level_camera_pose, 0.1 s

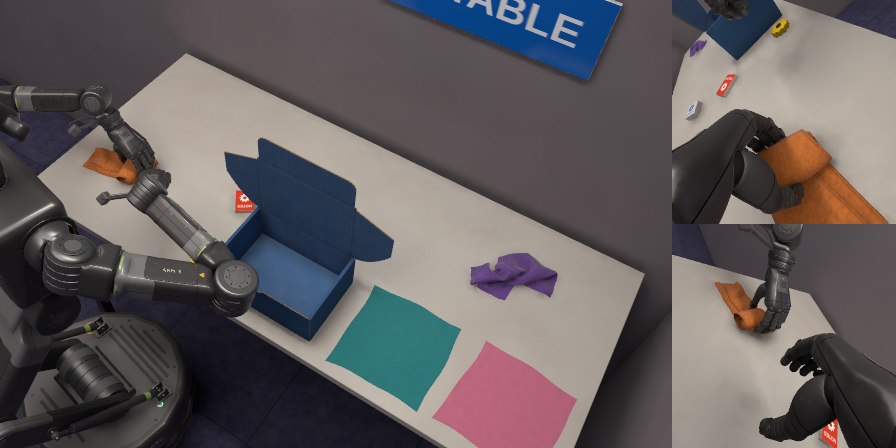R -414 1359 1062, -2 99 14, -17 -14 97, 70, tips 15 4 125, 21 89 126, 4 89 125, -13 90 122, -28 91 109. L -524 1472 1263, -1 100 1, -81 -2 58, 48, tips 15 -16 124, 21 -80 126, 4 -77 125, -12 -78 122, -28 -80 109. Base. Camera 2297, 3 81 59, 100 -4 0
R396840515498599514483486597070t500500500i500500500m500500500r500500500l500500500 L369868566499600501419498558048t500500500i500500500m500500500r500500500l500500500 B500500500

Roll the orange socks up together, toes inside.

R396840515498599514483486598070i500501500l500501500 L368867566503600498418504557040t500496500i500505500m500504500r500504500l500504500
